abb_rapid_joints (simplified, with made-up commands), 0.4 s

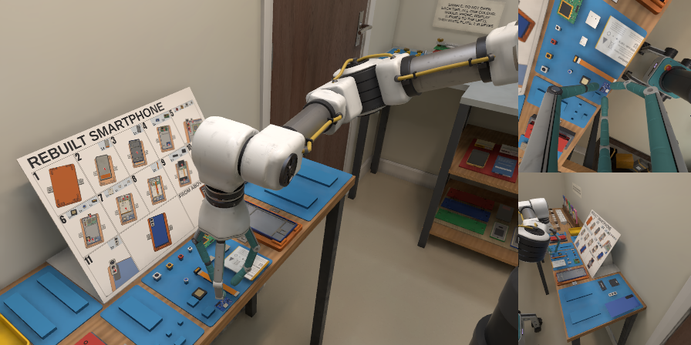R joints 66 9 -89 104 62 -94 -83, 465 127 46, 6 -1 -100, -100 6 -6, 26, tips 0 -19 199, 17 10 200, -17 10 199. Torso joints 421. Base. Camera 149 524 612, 44 -72 -54, -85 -53 1
MoveAbsJ [65.7,9.0,-88.7,103.8,61.9,-93.9,-83.1], v10, fine, tool0;
g_MoveTo 26.0;
Set_thumb [0.0,-19.2,199.4];
Set_index [17.1,9.6,199.9];
Set_middle [-16.7,9.7,199.2];
Set_torso [421.5];
Set_base [0.0,0.0,0.0];

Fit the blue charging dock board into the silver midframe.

MoveAbsJ [64.2,7.4,-90.1,101.3,60.6,-92.6,-82.8], v60, fine, tool0;
g_MoveTo 12.0;
Set_thumb [0.0,-12.0,198.9];
Set_index [9.9,5.5,198.8];
Set_middle [-10.2,5.9,198.7];
Set_base [0.0,-0.1,0.0];
